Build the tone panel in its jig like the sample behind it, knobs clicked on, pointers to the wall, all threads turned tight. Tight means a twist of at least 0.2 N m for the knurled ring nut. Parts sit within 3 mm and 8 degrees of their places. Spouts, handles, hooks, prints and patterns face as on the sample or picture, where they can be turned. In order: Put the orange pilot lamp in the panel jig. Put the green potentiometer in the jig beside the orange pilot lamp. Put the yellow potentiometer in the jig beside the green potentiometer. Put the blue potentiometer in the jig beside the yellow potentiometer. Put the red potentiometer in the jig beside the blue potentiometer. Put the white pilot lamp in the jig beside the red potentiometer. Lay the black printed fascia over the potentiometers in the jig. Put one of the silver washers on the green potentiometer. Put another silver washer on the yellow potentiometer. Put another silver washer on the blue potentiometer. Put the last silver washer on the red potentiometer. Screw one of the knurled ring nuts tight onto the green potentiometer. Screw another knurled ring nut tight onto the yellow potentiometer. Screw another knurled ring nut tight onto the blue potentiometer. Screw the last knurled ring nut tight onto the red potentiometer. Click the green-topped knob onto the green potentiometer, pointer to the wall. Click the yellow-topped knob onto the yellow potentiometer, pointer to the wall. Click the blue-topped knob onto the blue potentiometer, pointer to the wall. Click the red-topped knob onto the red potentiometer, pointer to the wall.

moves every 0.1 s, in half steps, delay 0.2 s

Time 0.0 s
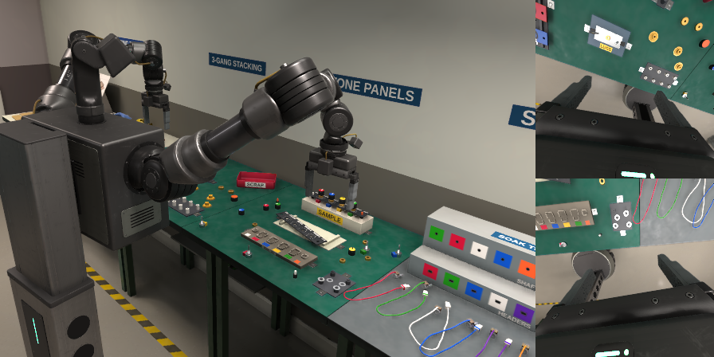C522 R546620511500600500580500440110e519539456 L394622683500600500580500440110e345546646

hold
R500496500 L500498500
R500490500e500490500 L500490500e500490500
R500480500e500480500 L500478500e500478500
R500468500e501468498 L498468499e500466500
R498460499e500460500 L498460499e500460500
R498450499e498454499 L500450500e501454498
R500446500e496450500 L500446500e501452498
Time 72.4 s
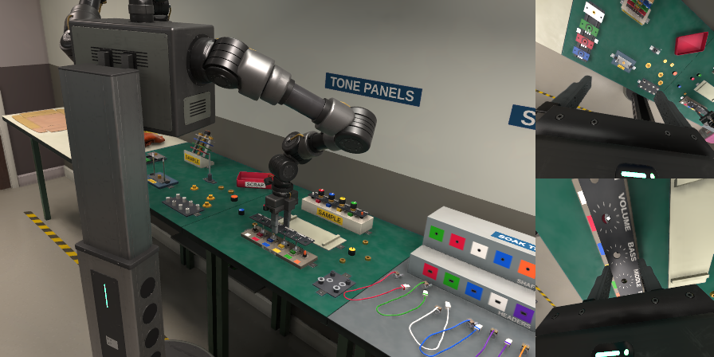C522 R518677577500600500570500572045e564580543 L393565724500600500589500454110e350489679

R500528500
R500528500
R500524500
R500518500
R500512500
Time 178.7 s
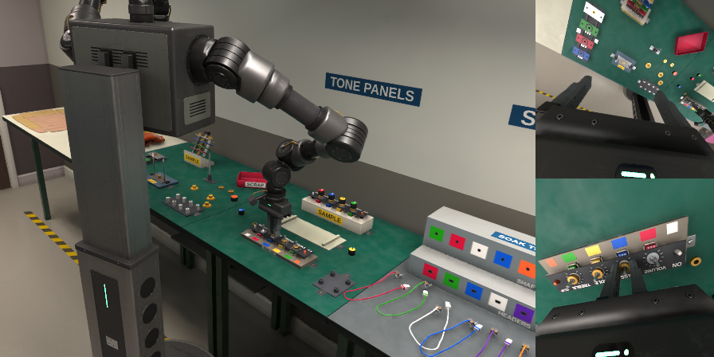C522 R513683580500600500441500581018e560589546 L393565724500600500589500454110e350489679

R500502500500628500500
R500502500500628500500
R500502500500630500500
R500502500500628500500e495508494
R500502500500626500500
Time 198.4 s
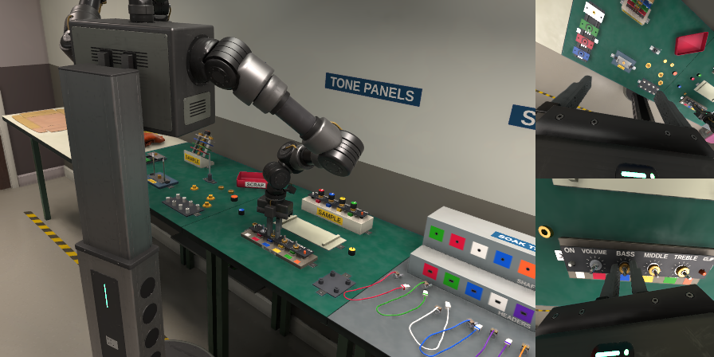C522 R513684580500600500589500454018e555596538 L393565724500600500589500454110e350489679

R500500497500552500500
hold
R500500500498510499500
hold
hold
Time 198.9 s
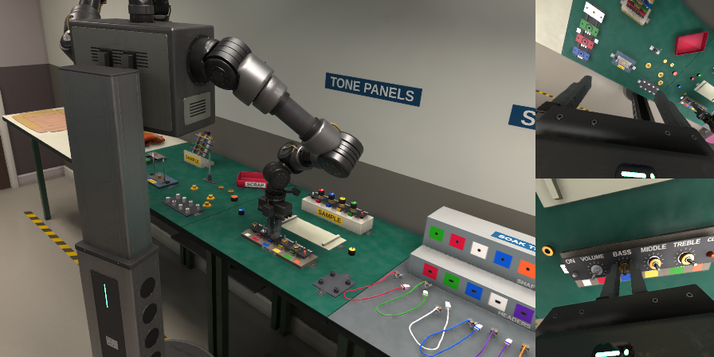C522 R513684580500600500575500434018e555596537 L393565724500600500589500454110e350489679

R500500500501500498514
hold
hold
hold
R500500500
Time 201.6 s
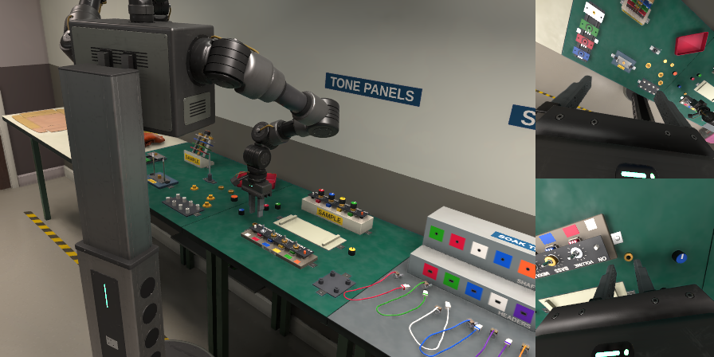C522 R497681610500600499424501565032e547584588 L393565724500600500589500454110e350489679

R500508500500444500500
R498504499500468500500
R498502499500486500500
hold
hold
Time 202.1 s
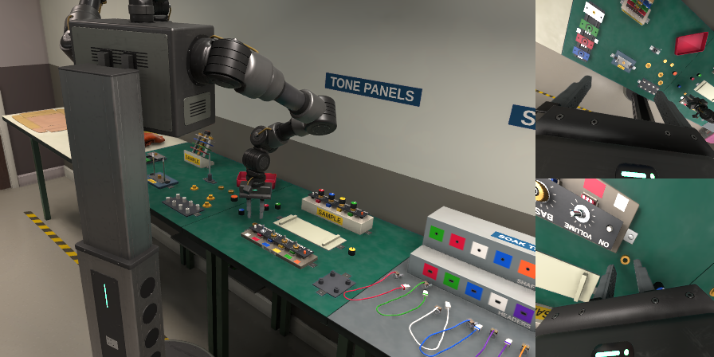C522 R496684612500600500400500506032e545583591 L393565724500600500589500454110e350489679

R500500500
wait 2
R500510500
R500520500
R501530498
R500532500
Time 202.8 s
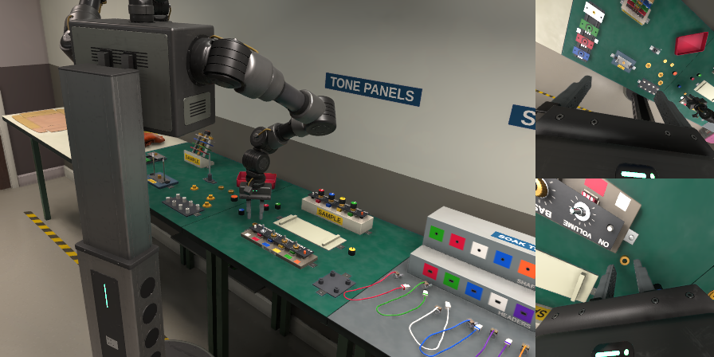C522 R496685612500600500400500504032e545583591 L393565724500600500589500454110e350489679

R500526500
R498516499
R500508500
hold
hold
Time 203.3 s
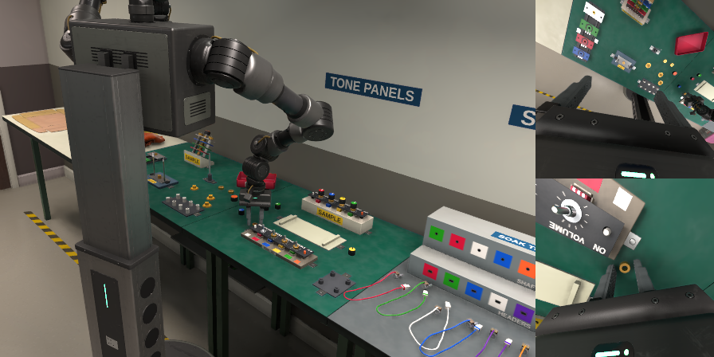C522 R496692611500600500400500504032e543587590 L393565724500600500589500454110e350489679

R500500500
R500500500502500501468
hold
hold
hold
hold
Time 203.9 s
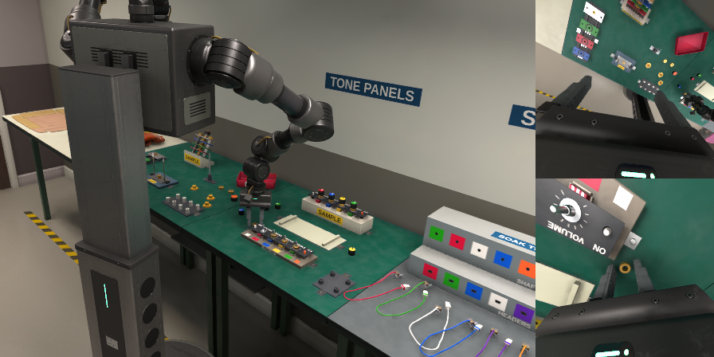C522 R496692612500600500400500504025e543588589 L393565724500600500589500454110e350489679

hold
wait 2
R500490500
R501480498
R501464496500494500500
R504452488498482499500
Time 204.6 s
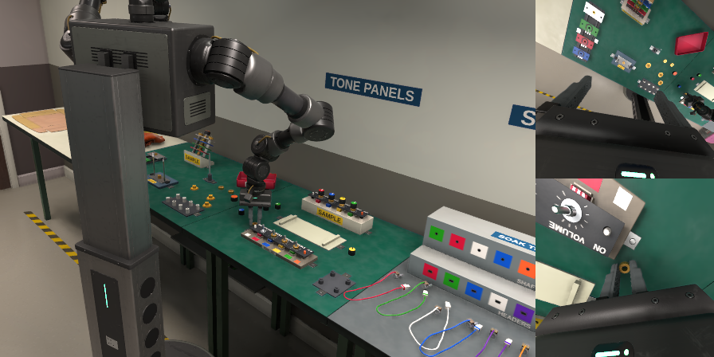C522 R496691612500600501400500504018e544587589 L393565724500600500589500454110e350489679

R510442470498450499500
R518440451500418500500e534446496
R521444436499396502500
R524452430499386502500
R521466433498384499500
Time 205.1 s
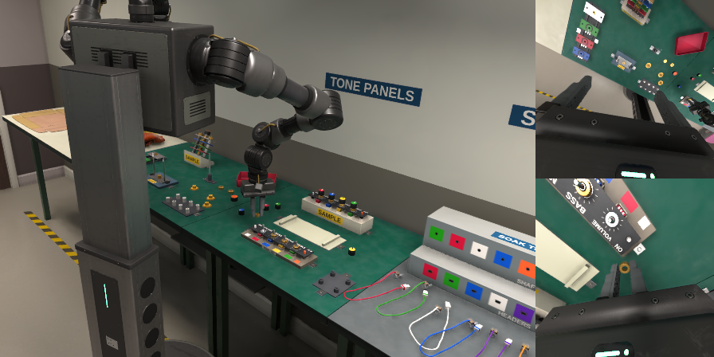C522 R499677604500600501407500462018e549578589 L393565724500600500589500454110e350489679

R518476443500382500500
R512488459500380500500
R508498473500384500500e513504473
R505506484498400499500e506510482
R503508492498422499500
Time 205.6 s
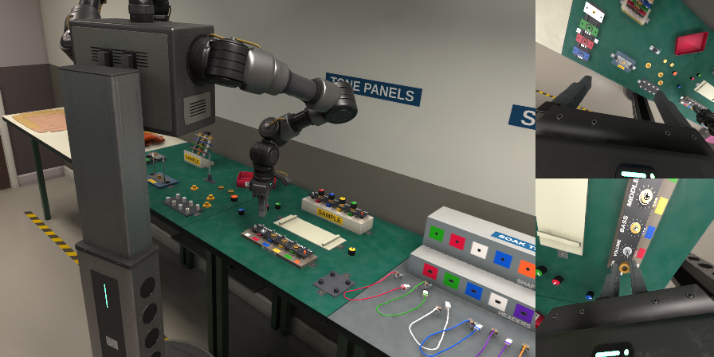C522 R503671590500600501486501401018e557571583 L394565724500600500589500454110e350489679

R501506498500454500500
R500502500500482500500
hold
R500500500
hold
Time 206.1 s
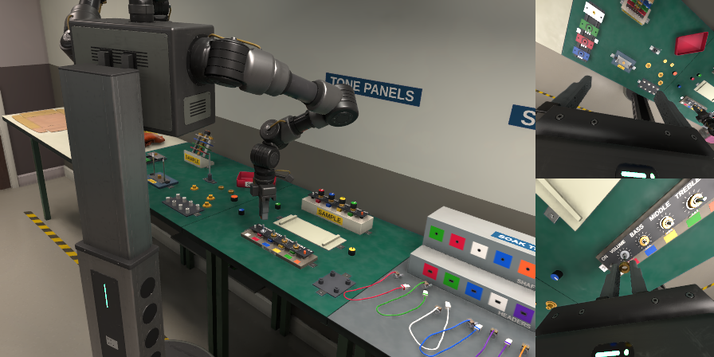C522 R504672589500600500532500405018e558572580 L393565724500600500589500454110e350489679

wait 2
R500512500
R500524500
R500534500
R500536500
R501532498
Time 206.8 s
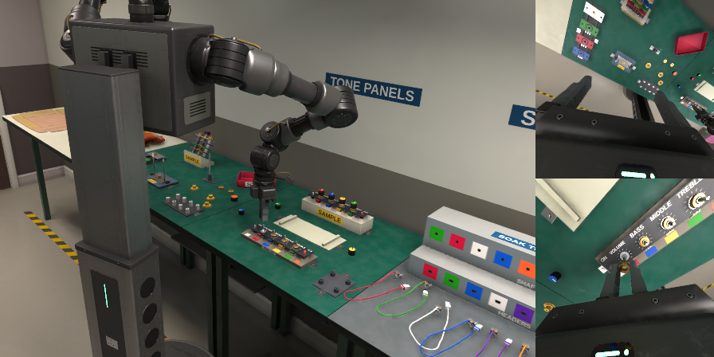C522 R504674589500600500532500405018e558574580 L393565724500600500589500454110e350489679

R501526498
R500520500
R500516500
R497510500
R500508500
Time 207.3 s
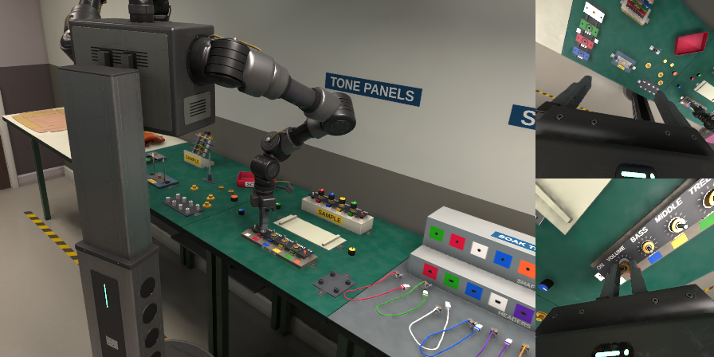C522 R504682589500600500532500405018e556578577 L393565724500600500589500454110e350489679

R500504500
hold
hold
hold
R500504500500548500500
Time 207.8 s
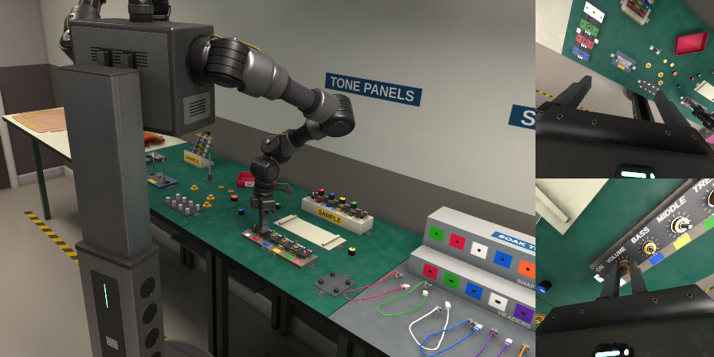C522 R504683589500600500532500405018e556579577 L393565724500600500589500454110e350489679

R500504500500598500500
R500504500500626500500
R500504500502630501500e503514477
R500504500500630500500
R500504500500628500500
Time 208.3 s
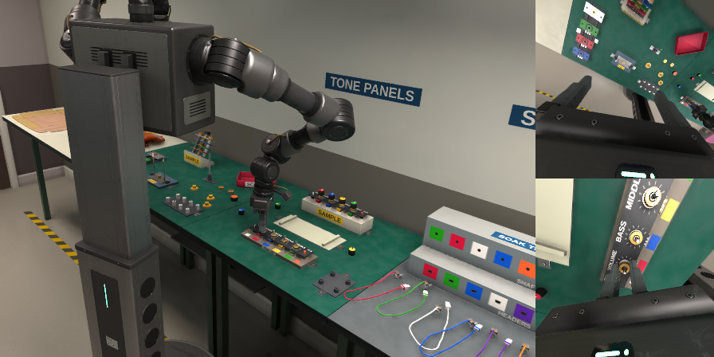C522 R504683589500600500468500405018e556582574 L393565724500600500589500454110e350489679

R500502500500628500500
R500502500500628500500
R500502500500628500500
R500502500500628500500
R500502500500628500500e498514483
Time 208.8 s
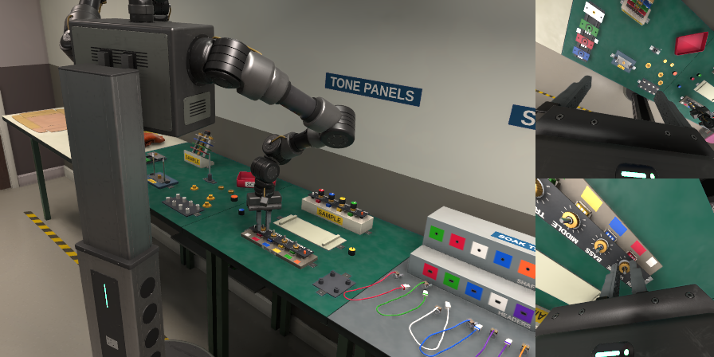C522 R504683589500600500401500488018e557585568 L393565724500600500589500454110e350489679

R500502500500630500500
R500502500500630500500
R500502500500630500500
R500502500500628500500
R500502500500630500500e495512486
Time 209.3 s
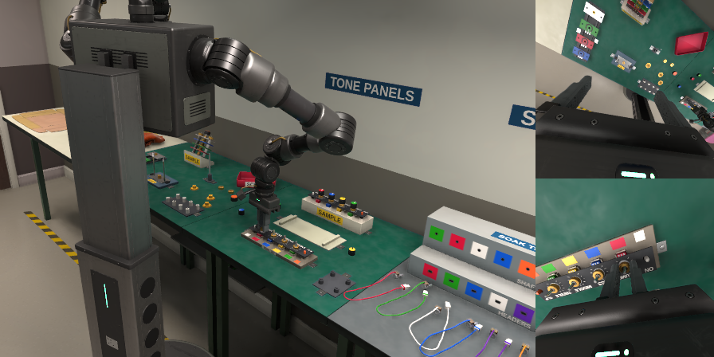C522 R504683589500600500446500584018e556589564 L393565724500600500589500454110e350489679

R500502500500630500500
R500502500500628500500
R500502500500628500500
R500502500500630500500
R500502500500628500500e495510486
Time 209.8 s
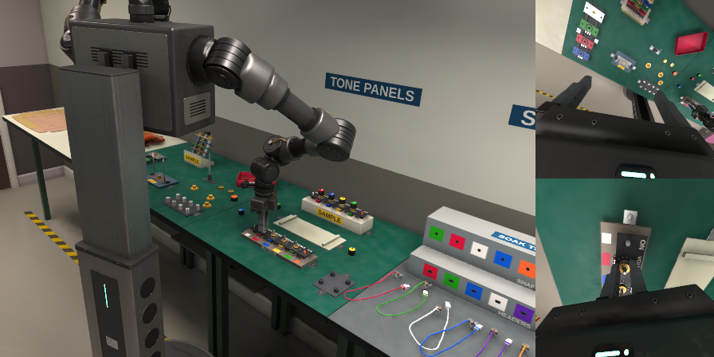C522 R504684589500600500552500585018e555593560 L393565724500600500589500454110e350489679

R500502500500628500500
R500502500500630500500
R500502500500620500500
R500502500502578501500
R500502500502534501500
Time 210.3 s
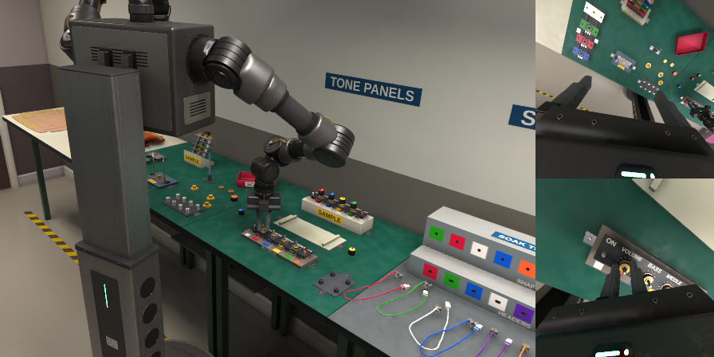C522 R504684589500600500600500490018e553596556 L393565724500600500589500454110e350489679

hold
hold
R500502500500450500510
R500502500500400500508e508488516
R500500500500374500500
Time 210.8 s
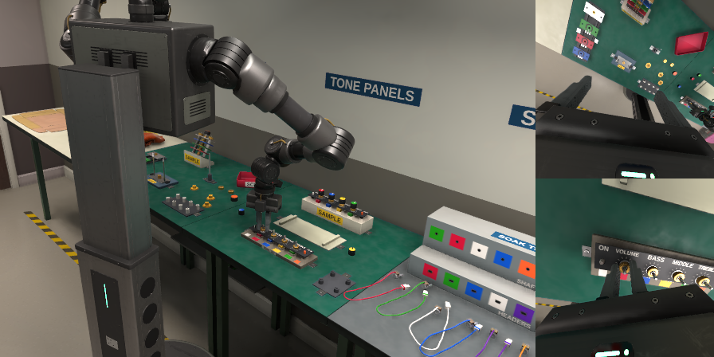C522 R504684589500600500597500477021e552597554 L393565724500600500589500454110e350489679

R500498500500372500500
R500498500500372500500
R500500497500370500500
R500500500500374500500e508484516
R500500500500372500500
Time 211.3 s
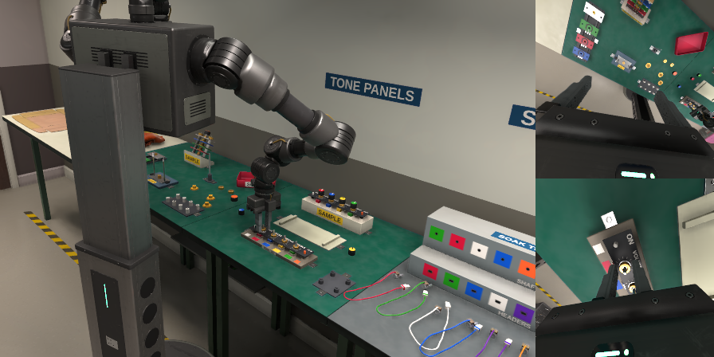C522 R504684589500600500572500570026e554594558 L393565724500600500589500454110e350489679

R502500501500372500500
R500500500500372500500
R500500500502372501500e505484516
R498500499502372501500
R500498500500372500500
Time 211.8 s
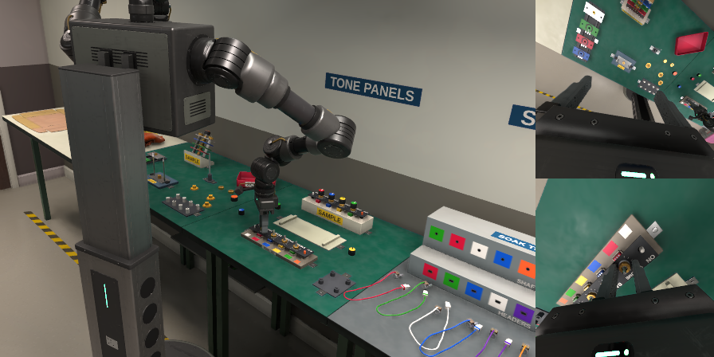C522 R504684589500600500468500595026e555591562 L393565724500600500589500454110e350489679

R498498499500374500500
R500500500500372500500e504484521
R500500500500374500500
R500500500500374500500
R500500500500374500500
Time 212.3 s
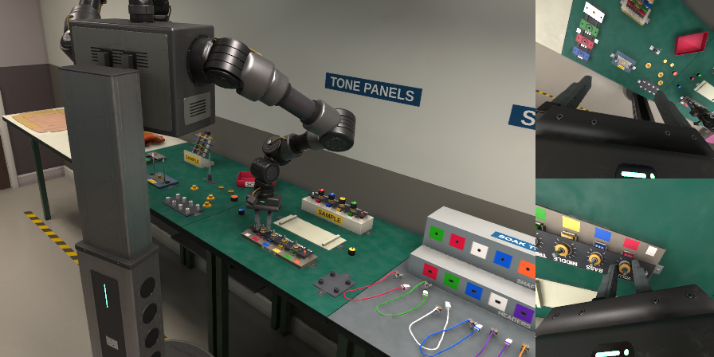C522 R504684589500600500400500501026e556586568 L393565724500600500589500454110e350489679

R498500499500374500500
R500498500500374500500e502480524
R500500500500374500500
R502500501500374500500
R500500500500374500500
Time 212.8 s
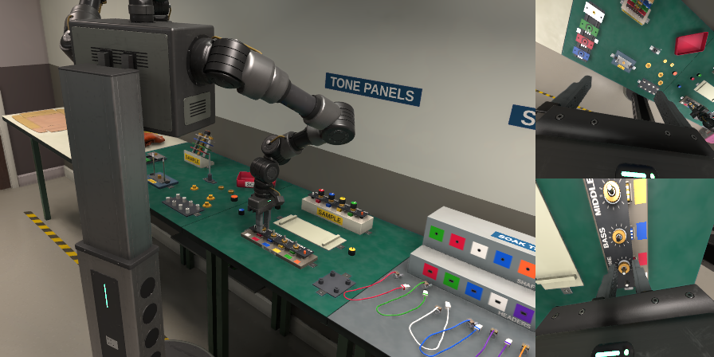C522 R504684589500600500446500416026e556584572 L394565724500600500589500454110e350489679

R500498500500388500474
R500500500500474500500
R500500500499564502500e500504493
R500502497499614502500
R500502500500626500500
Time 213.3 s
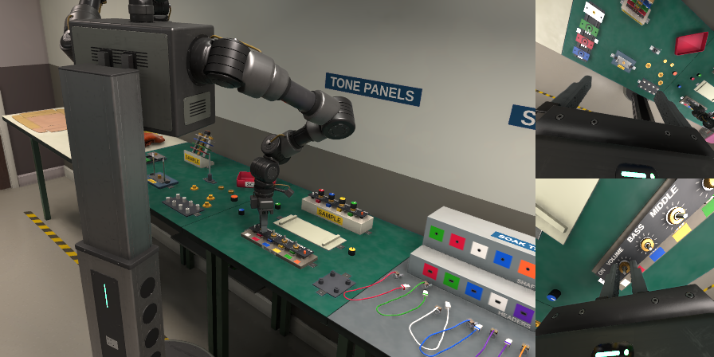C522 R504684589500600500510500400018e556581575 L393565724500600500589500454110e350489679

R500502500500628500500
R500502500500630500500
R500502500500628500500e500514480
R500502500500626500500
R500502500500626500500
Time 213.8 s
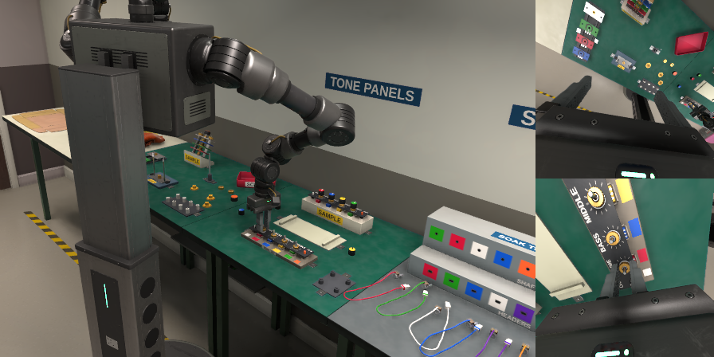C522 R504684589500600500415500447018e557584570 L393565724500600500589500454110e350489679

R500502500500628500500
R500502500500630500500
R500502500500628500500e497514485
R500502500500628500500
R500502500500626500500
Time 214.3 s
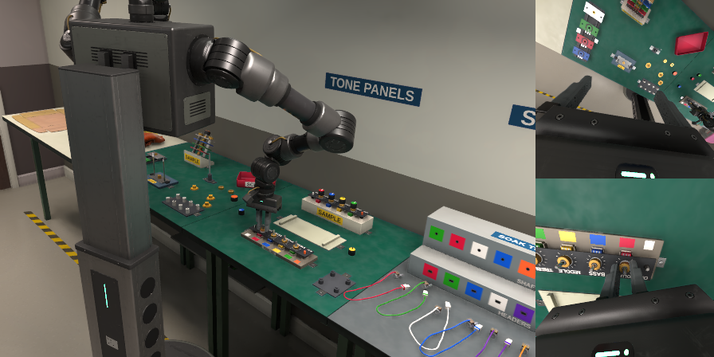C522 R504684589500600500415500553018e556588565 L393565724500600500589500454110e350489679

R500502500500626500500
R500502500500626500500
R500502500500626500500e494512488
R500502500500626500500
R500502500500628500500
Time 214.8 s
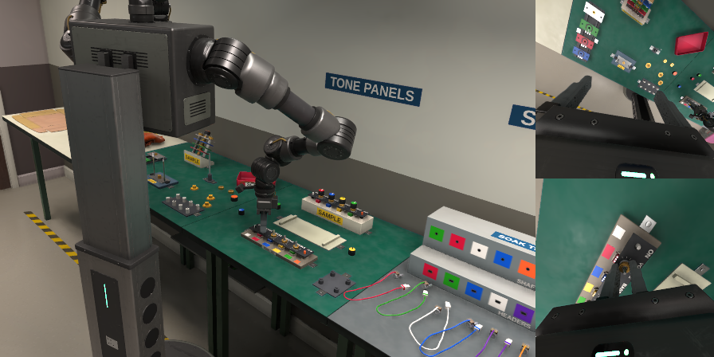C522 R504684589500600500511500599018e555592560 L393565724500600500589500454110e350489679

R500502500500628500500
R498502499500626500500
R498502499500628500500
R498502499500628500500e493510490
R500502500500620500500
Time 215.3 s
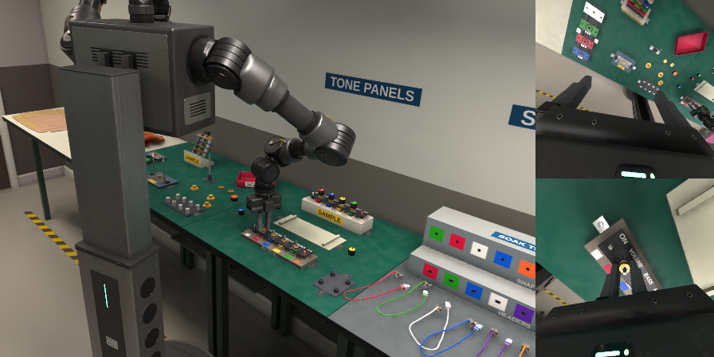C522 R504684589500600500594500534018e554595557 L393565724500600500589500454110e350489679

R500502500500576500500
R500502500500532500500
hold
hold
R500502500500454500510
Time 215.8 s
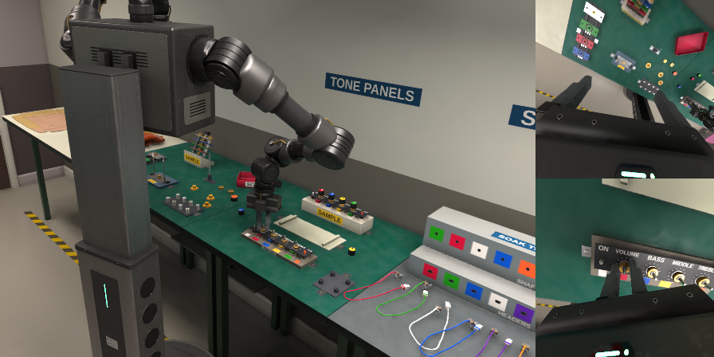C522 R504684589500600500594500466018e552597555 L393565724500600500589500454110e350489679

R500502500500406500508
R500502500500382500500
R500500500500382500500
R498498499500382500500e507484518
R500498500500382500500
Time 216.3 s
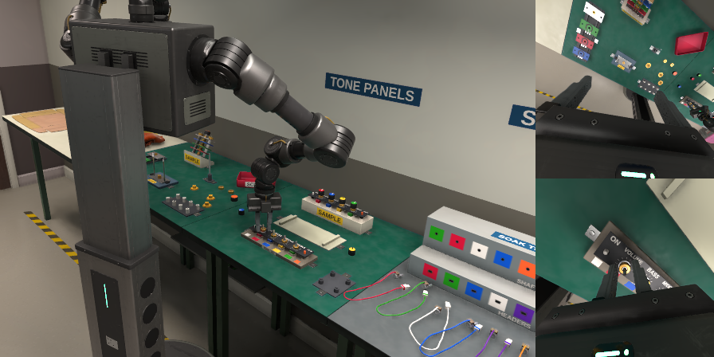C522 R504684589500600500596500528026e553596556 L393565724500600500589500454110e350489679

R500500500500382500500
R500500500500380500500
R500500500500380500500
R500500500500382500500e505484519
R501500498500382500500
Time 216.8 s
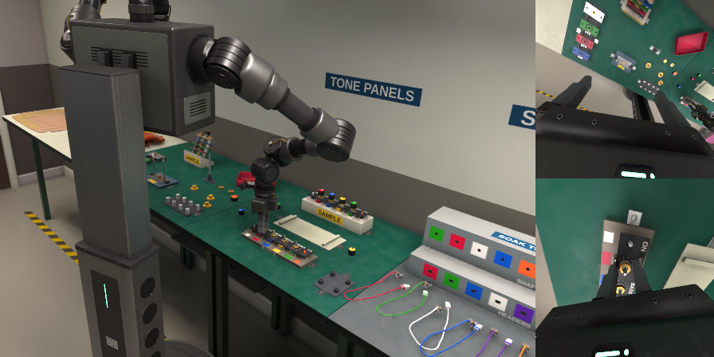C522 R504684589500600500524500597026e554593559 L393565724500600500589500454110e350489679

R500498500500382500500
R498500499500382500500
R500500500500382500500
R500500500500382500500e505486519
R499498502500382500500
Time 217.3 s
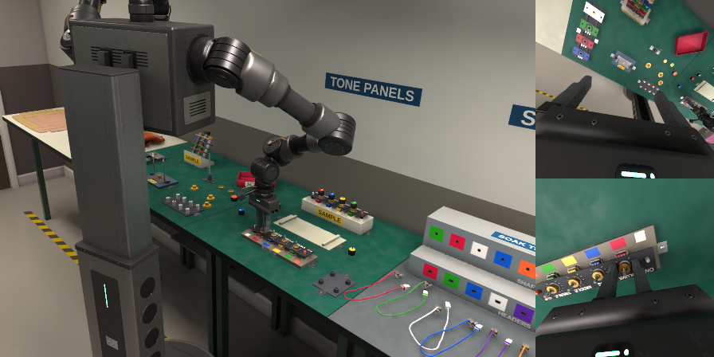C522 R504684589500600500428500570026e555589563 L393565724500600500589500454110e350489679

R500500500500380500500
R500500500500382500500
R501500498500382500500e504484518
R498498499500382500500
R498500499499382502500
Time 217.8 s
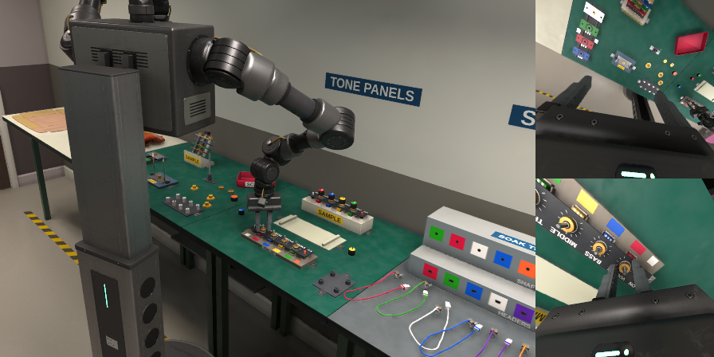C522 R504684589500600500404500473026e556586568 L393565724500600500589500454110e350489679

R500500500499382502500
R502500501500382500500e501482521
R500500500500382500500
R500500500500382500500
R500500500500398500474
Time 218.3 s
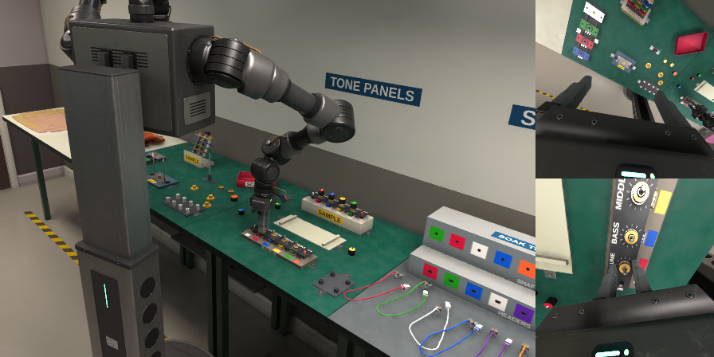C522 R504684589500600500474500403026e556582573 L394565724500600500589500454110e350489679

R500498500500478500500
R498500499500566500500
R500500497500616500500e503512480
R500500500500626500500
R500500500500628500500
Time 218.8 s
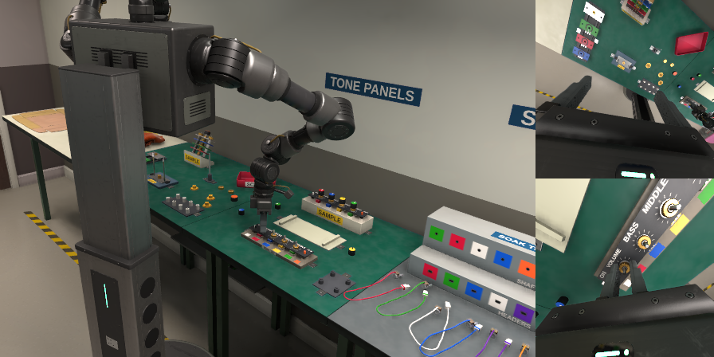C522 R504684589500600500494500400018e556581575 L393565724500600500589500454110e350489679

R498500499500628500500
R498500499500626500500
R498500499502626501500e500512480
R498500499502626501500
R498500499500628500500
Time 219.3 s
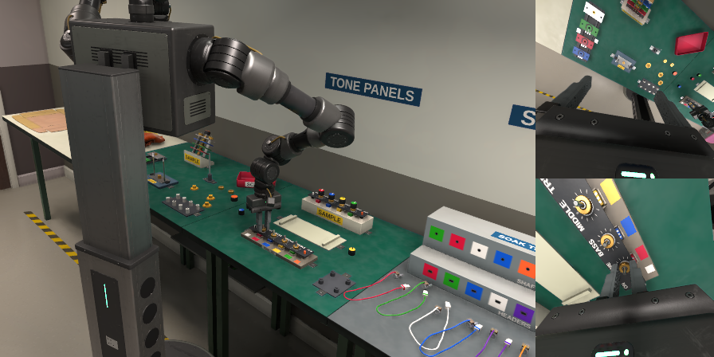C522 R504684589500600500407500462018e556585569 L394565724500600500589500454110e350489679

R500500500499628502500
R500502500499626502500
R500502500500628500500
R500502500500628500500e494512488
R500500500500626500500
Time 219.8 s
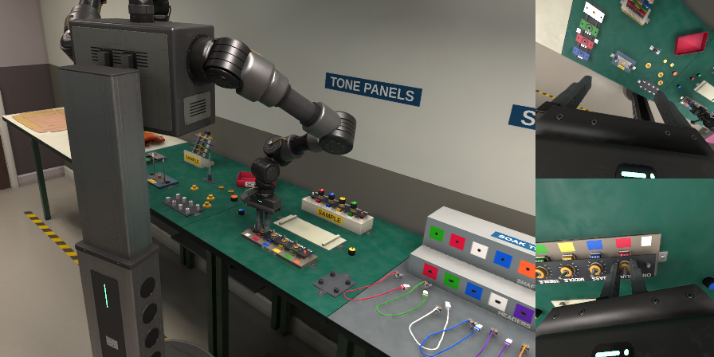C522 R504684589500600500426500567018e556589564 L393565724500600500589500454110e350489679

R500502500500626500500
R500502500500628500500
R500502500500626500500
R500502500500628500500
R500502500500628500500e496510489
